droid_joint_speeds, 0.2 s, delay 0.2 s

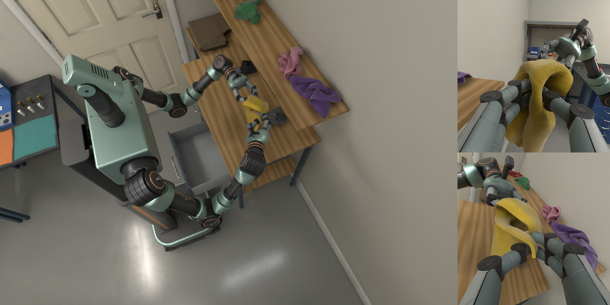R joints 25 15 122 68 -79 34, 552 -94 1266, 51 82 -26, 80 -34 50, 0, tips 0 -7 146, 12 4 147, -12 5 147. L joints 28 2 99 84 -83 38, 561 19 1245, 18 -98 -4, -98 -18 0, 1, tips 0 12 146, 12 -8 148, -12 -5 148. Torso joints 807. Base. Camera 274 -607 2148, 11 43 -90, 93 -36 -6

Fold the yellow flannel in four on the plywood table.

[0.60, -0.18, -0.36, 0.08, -0.64, 0.47, 1.00, 0.000, 0.000, 0.000, 0.000, 0.000, 0.000, 0.000, 0.000, 0.000, -0.04, 0.02, 0.01, -0.01, -0.01, -0.03, 1.00, 0.000, 0.000, 0.000, 0.000, 0.000, 0.000, 0.000, 0.000, 0.000, 0.000, 0.000, 0.000, 0.00]
